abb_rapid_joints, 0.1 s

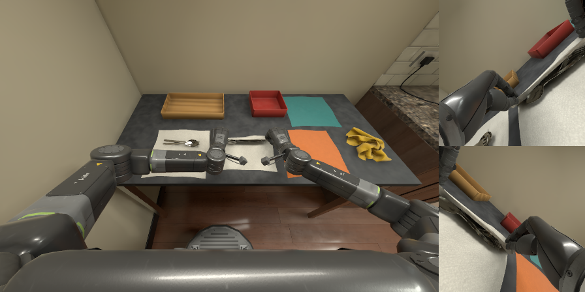R joints 29 54 -58 109 -21 -41 78, 525 -238 53, 58 1 -81, 80 17 57, 0, tips 15 42 126, 22 51 126, 2 48 125, -13 47 121, -28 49 109. L joints 59 18 -97 97 -16 -75 91, 526 -18 52, 58 0 -82, -80 18 -57, 0, tips 16 -39 125, 21 -51 126, 8 -48 125, -12 -47 122, -28 -49 109. Torso joints 369. Base. Head 0 53. Camera 68 -2 593, 60 0 -80, 0 -100 0
T_ROB_R: MoveAbsJ [28.9,54.3,-57.9,109.0,-21.0,-41.0,78.0], vmax, fine, tool0;
T_ROB_R: g_MoveTo 0.0;
T_ROB_R: Set_thumb [14.7,41.7,125.7];
T_ROB_R: Set_index [22.3,50.9,125.9];
T_ROB_R: Set_middle [2.0,48.0,125.3];
T_ROB_R: Set_ring [-12.6,46.7,121.4];
T_ROB_R: Set_little [-27.7,49.1,109.3];
T_ROB_L: MoveAbsJ [59.1,18.2,-96.5,96.8,-16.1,-74.6,90.9], vmax, fine, tool0;
T_ROB_L: g_MoveTo 0.0;
T_ROB_L: Set_thumb [16.1,-39.5,125.5];
T_ROB_L: Set_index [21.2,-50.6,125.7];
T_ROB_L: Set_middle [7.7,-48.4,125.4];
T_ROB_L: Set_ring [-12.4,-47.3,121.8];
T_ROB_L: Set_little [-27.7,-49.0,109.4];
Set_torso [368.6];
Set_base [0.0,0.0,0.0];
Set_head [0.0,52.6];

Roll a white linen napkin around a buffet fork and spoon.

T_ROB_R: MoveAbsJ [28.0,54.2,-57.6,108.9,-22.5,-40.8,78.7], vmax, fine, tool0;
T_ROB_R: g_MoveTo 0.5;
T_ROB_R: Set_thumb [20.1,81.0,105.8];
T_ROB_R: Set_index [18.0,27.7,114.7];
T_ROB_R: Set_middle [4.8,38.3,119.9];
T_ROB_R: Set_ring [-12.6,47.0,121.1];
T_ROB_R: Set_little [-27.5,49.9,109.3];
T_ROB_L: MoveAbsJ [58.7,18.2,-96.7,96.8,-16.9,-74.9,91.3], vmax, fine, tool0;
T_ROB_L: Set_thumb [20.0,-78.4,104.6];
T_ROB_L: Set_index [18.3,-29.8,115.9];
T_ROB_L: Set_middle [4.8,-38.1,119.5];
T_ROB_L: Set_ring [-12.4,-48.0,121.8];
T_ROB_L: Set_little [-27.6,-49.0,109.4];
Set_base [0.1,0.1,0.0];
